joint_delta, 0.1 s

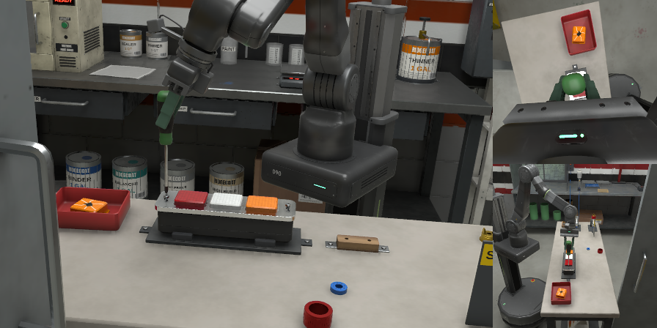R joints -11 30 86 -26 59 85, 594 -43 239, 19 -35 -92, -88 -47 0, 33. Torso joints 527. Base. Camera 1318 695 546, -75 -56 -36, -62 79 5

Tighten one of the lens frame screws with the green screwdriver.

R522462551539383222490
